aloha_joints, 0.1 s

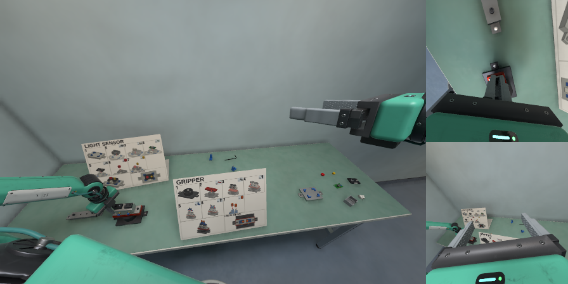R joints 70 38 -21 142 -107 86 45, 436 -102 1507, 64 70 -32, 71 -69 -11, 110. L joints 20 95 -67 109 -103 44 107, 319 579 935, 0 0 -100, 100 -6 0, 8. Torso joints 833. Base. Head 15 40. Camera 136 25 1635, 74 20 -64, 26 -96 0
[0.351, 1.664, -1.174, 1.907, -1.803, 0.765, 1.873, 0.08, 1.220, 0.657, -0.361, 2.471, -1.874, 1.499, 0.794, 1.00, 0.833, 0.000, 0.000, 0.000, 0.267, 0.690]

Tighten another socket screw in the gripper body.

[0.350, 1.670, -1.179, 1.916, -1.812, 0.757, 2.210, 0.21, 1.219, 0.657, -0.361, 2.472, -1.874, 1.499, 0.794, 1.00, 0.833, 0.000, 0.000, 0.000, 0.267, 0.690]
